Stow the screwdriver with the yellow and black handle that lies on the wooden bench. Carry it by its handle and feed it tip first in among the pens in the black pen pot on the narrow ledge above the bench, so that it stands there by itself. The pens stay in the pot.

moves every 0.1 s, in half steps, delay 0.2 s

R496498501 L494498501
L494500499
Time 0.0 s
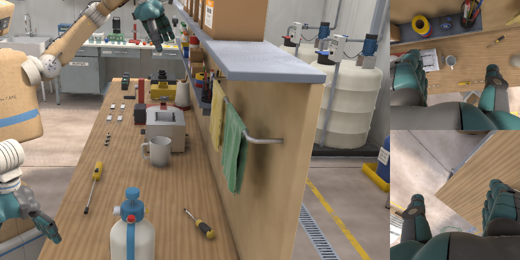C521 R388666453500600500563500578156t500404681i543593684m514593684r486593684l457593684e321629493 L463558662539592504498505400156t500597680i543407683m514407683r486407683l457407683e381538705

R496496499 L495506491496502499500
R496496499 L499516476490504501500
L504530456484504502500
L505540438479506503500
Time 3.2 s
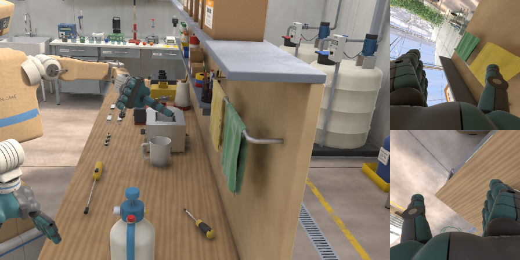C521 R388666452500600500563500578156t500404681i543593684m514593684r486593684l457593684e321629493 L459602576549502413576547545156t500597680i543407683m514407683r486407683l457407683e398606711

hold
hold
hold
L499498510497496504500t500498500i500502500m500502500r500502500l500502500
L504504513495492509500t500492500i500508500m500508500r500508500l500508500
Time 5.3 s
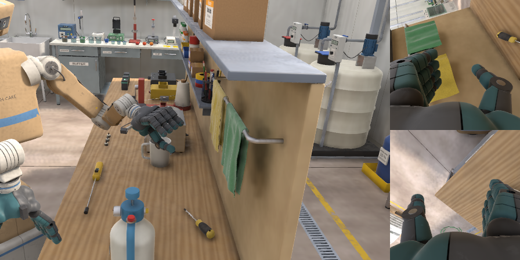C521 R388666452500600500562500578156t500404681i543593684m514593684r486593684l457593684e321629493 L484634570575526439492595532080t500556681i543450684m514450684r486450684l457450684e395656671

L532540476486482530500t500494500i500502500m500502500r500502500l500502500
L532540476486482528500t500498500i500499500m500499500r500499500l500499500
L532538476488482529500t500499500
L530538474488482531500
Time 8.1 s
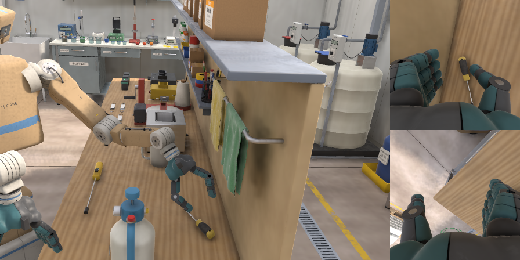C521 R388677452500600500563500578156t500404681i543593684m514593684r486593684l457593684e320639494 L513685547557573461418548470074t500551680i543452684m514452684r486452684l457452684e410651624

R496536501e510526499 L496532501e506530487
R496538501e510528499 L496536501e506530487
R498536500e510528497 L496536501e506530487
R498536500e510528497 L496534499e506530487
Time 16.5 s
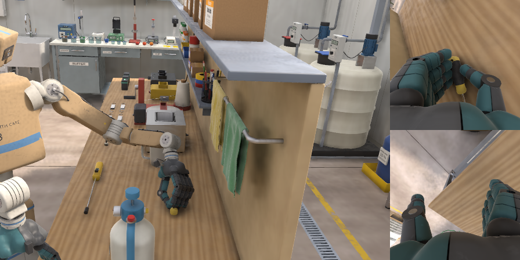C521 R388692452500600500562500578156t500404681i543593684m514593684r486593684l457593684e321656493 L489708580512572432419547536018t500526680i543482684m514482684r486482684l457482684e409670667

L498498502t500500499i500501500m500501500r500501500l500501500
L498498500t500501500i500499500m500499500r500499500l500499500
Lt500501500i500498500m500498500r500498500l500498500
L496494501502498500500t500501500i500497500m500497500r500497500l500497500
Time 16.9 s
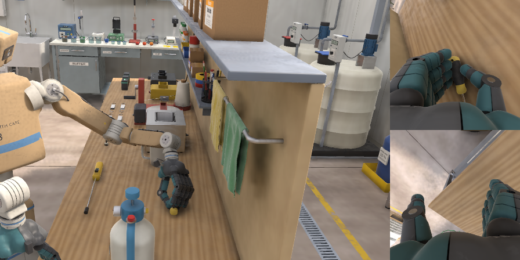C521 R388692452500600500562500578156t500404681i543593684m514593684r486593684l457593684e321656493 L489708580512572432419547536022t500528680i543481684m514481684r486481684l457481684e409670667

L495486507506496501500t500502500i500497500m500497500r500497500l500497500
L495480509514494500500t500509500i500489499m500489499r500490499l500489499
L495478505522490501500t500515500i500485499m500485499r500483499l500485499
L494476497526488504500i500485499m500485499l500485499
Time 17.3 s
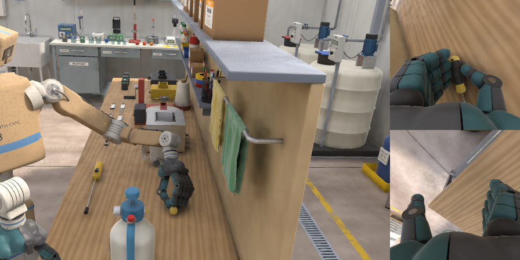C521 R388692452500600500563500578156t500404681i543593684m514593684r486593684l457593684e321656493 L488706581514576436418545536028t500531680i543476684m514476684r486476684l457476684e409669667

L495478493530486504500t500508500i500491500m500491500l500491500
L495480491532484504500t500503500r500496500
L495484489532484504500
L498486488532484504500
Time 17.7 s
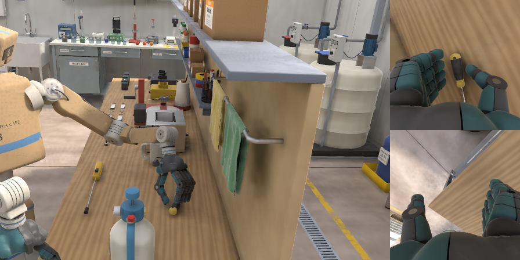C521 R388692452500600500562500578156t500404681i543593684m514593684r486593684l457593684e321656493 L488703581517588456413535535053t500542680i543462683m514462683r486462683l457462683e412668658

L496490485532484504500
L496494483532484504500
L497500481532486504500
L497502479532486504500
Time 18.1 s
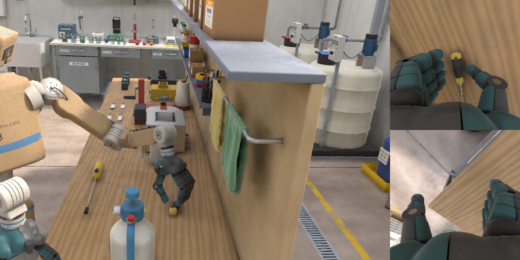C521 R388692452500600500562500578156t500404681i543593684m514593684r486593684l457593684e321656493 L488702578518596479408524531054t500542680i543462683m514462683r486462683l457462683e415666641

L497504481532486504500
L496502483528488502500
L496502485524490501500
L495500489518492501500
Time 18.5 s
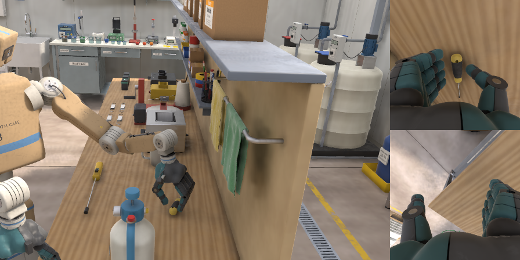C521 R388692452500600500562500578156t500404681i543593684m514593684r486593684l457593684e321656493 L489703575516599503404514525054t500542680i543462683m514462683r486462683l457462683e415661622

L495498493514494500500
L494498497
L494496499502500500500
hold
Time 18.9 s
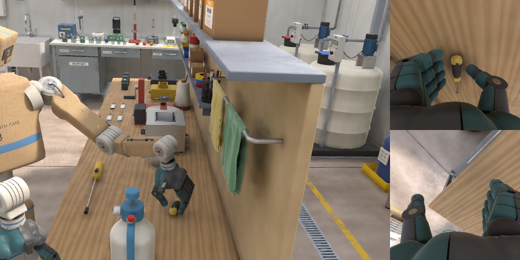C521 R388692452500600500562500578156t500404681i543593684m514593684r486593684l457593684e321656493 L489704573514598514403511521054t500542680i543462683m514462683r486462683l457462683e415657614

hold
R496496501
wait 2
L494494503
hold
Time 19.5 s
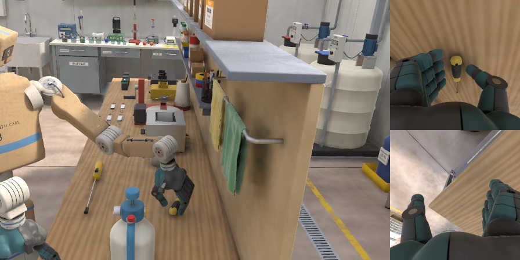C521 R388692452500600500562500578156t500404681i543593684m514593684r486593684l457593684e321656493 L489704573514598514403511522054t500542680i543462683m514462683r486462683l457462683e415657614

L496494501
hold
hold
Lt500499500i500502500m500502500r500502500l500502500
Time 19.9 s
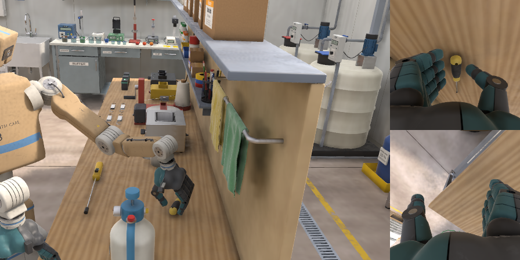C521 R388692452500600500562500578156t500404681i543593684m514593684r486593684l457593684e321656493 L489703573514598514403511522054t500542680i543462683m514462683r486462683l457462683e415657614

L496498501i500501500m500501500r500501500l500501500
L496502501500502500500t500493499i500503500m500503500r500503500l500503500
L498506502500504500500t500497500
L498506502500504500500t500495500i500503500m500503500r500503500l500503500
L498506502t500500501i500501500m500501500r500501500l500501500
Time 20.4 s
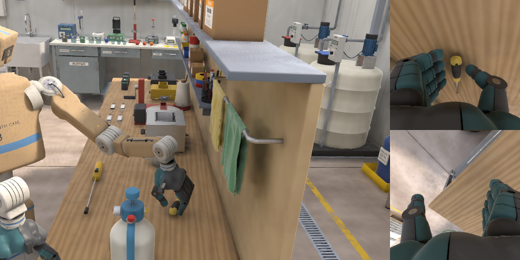C521 R388692452500600500562500578156t500404681i543593684m514593684r486593684l457593684e321656493 L489705573514598514403510523048t500539680i543464683m514464683r486464683l457464683e415657614

L496504501t500497500i500502500m500502500r500502500l500502500
L496504501t500500501i500501500m500501500r500501500l500501500
L497504504i500500501m500500501r500500501l500500501
L497506504i500499500m500499500r500499500l500499500
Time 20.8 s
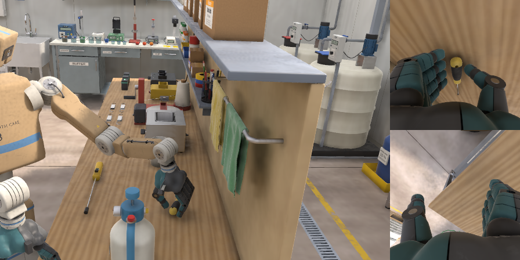C521 R388692452500600500562500578156t500404681i543593684m514593684r486593684l457593684e321656493 L489707573514598514403510524045t500537680i543466683m514466683r486466683l457466683e414657614

L497506504500502498500
L498506502
L498504502500500500500
L495504503t500500499
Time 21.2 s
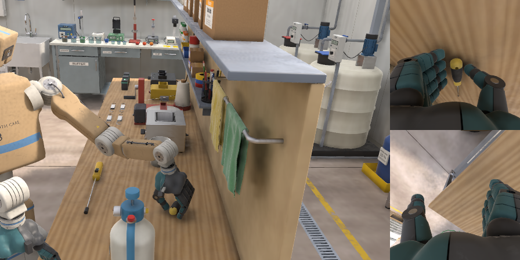C521 R388692452500600500562500578156t500404681i543593684m514593684r486593684l457593684e321656493 L490709573515598514404511525046t500538681i543466684m514466684r486466684l457466684e414658614

L495504503
L496496501
L496494501
hold
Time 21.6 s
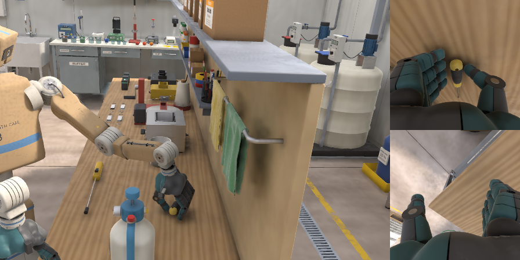C521 R388692452500600500563500578156t500404681i543593684m514593684r486593684l457593684e321656493 L489710573514598514404510525046t500537680i543465683m514465683r486465683l457465683e414658614

hold
hold
hold
L496494501t500499500i500502500m500502500r500502500l500502500
L496494501t500496500i500505500m500505500r500505500l500505500
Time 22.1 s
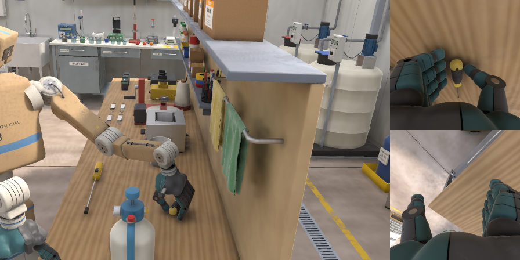C521 R388692452500600500562500578156t500404681i543593684m514593684r486593684l457593684e321656493 L489710573514598514404510525046t500537680i543465683m514465683r486465683l457465683e414658614

hold
Lt500496500i500505500m500505500r500505500l500505500
Lt500496500i500505500m500505500r500505500l500505500
Lt500496500i500505500m500505500r500505500l500505500
Lt500496500i500505500m500505500r500505500l500505500
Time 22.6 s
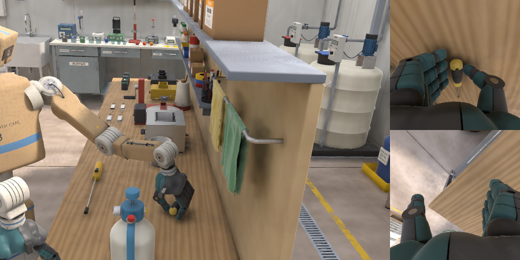C521 R388692452500600500562500578156t500404681i543593684m514593684r486593684l457593684e321656493 L490709573514598514404510525037t500534680i543471683m514471683r486471683l457471683e414658614

L496494501t500496500i500505500m500505500r500505500l500505500
Lt500496500i500505500m500505500r500505500l500505500
Lt500501500i500505500m500505500r500501500l500505500
Li500505500m500499500r500499500l500505500
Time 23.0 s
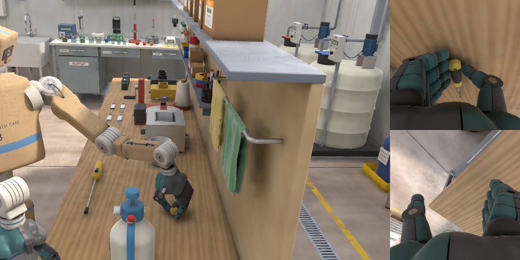C521 R388692452500600500562500578156t500404681i543593684m514593684r486593684l457593684e321656493 L490709573514598514404510525028t500531680i543477683m514477683r486477683l457477683e414658614

Li500505500l500505500
Li500506500l500506500
hold
hold
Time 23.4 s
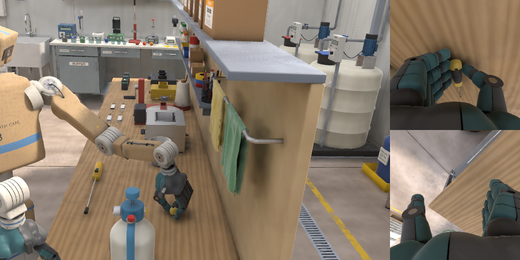C521 R388692452500600500562500578156t500404681i543593684m514593684r486593684l457593684e321656493 L490709573514598514404510525028t500533680i543479684m514479684r486479684l457479684e414658614

hold
Ll500506500
Li500506500
Lt500496499i500503499m500503499r500503499l500503499
Lt500487496i500506498m500506498r500506498l500506498
Lt500479493i500509497m500509497r500509497l500509497
Lt500477492i500510497m500510497r500510497l500510497
hold
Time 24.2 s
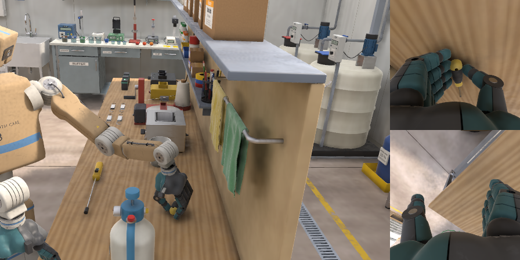C521 R388692452500600500562500578156t500404681i543593684m514593684r486593684l457593684e321656493 L490709573514598514404510525025t500531680i543480683m514480683r486480684l457480683e414658614

hold
L494476501497498495500m500510496r500510496
L494454501493494491500
L497432506488490486500
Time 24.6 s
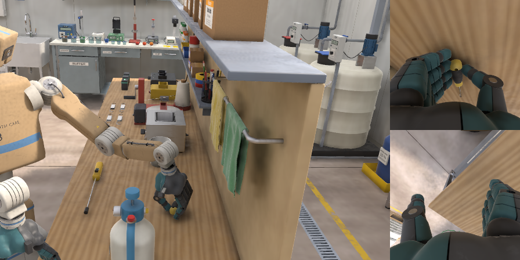C521 R388692452500600500562500578156t500404681i543593684m514593684r486593684l457593684e321656493 L489708573515598513404512524024t500530679i543481684m514481684r486481684l457481684e414659615

L501422508482488481500
L504420513479486477500
L506424517479484475500
L503424521479482475500
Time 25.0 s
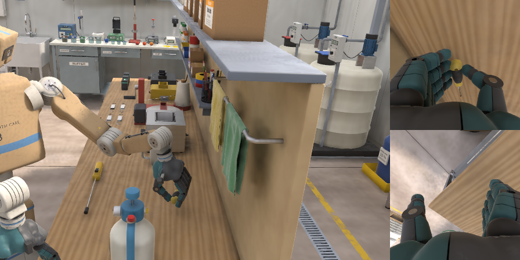C521 R388692452500600500563500578156t500404681i543593684m514593684r486593684l457593684e321656493 L490693575528596503405528514024t500530679i543481684m514481684r486481684l457481684e414663624

L499424522479482475500
L494422525479480475500
L492422527479480475500
L490422527479482475500
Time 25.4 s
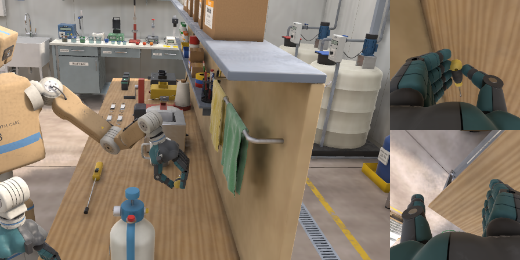C521 R388692452500600500563500578156t500404681i543593684m514593684r486593684l457593684e321656493 L491677579547588494412547494024t500530679i543481684m514481684r486481684l457481684e415666635

L490422527479482475500
L490420529479480475500
L488420531481480475500
L488422531481480475500
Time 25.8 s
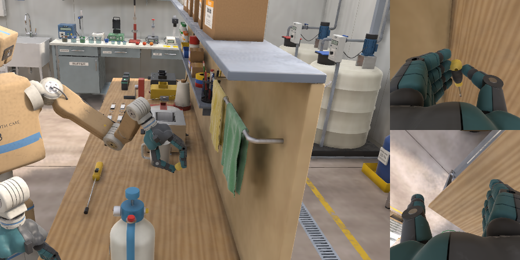C521 R388692452500600500563500578156t500404681i543593684m514593684r486593684l457593684e321656493 L489660585564576488425560474024t500530679i543481684m514481684r486481684l457481684e416665646

L488422531479480475500
L486420530479480475500
L485422532479482475500
L485422532479482475500
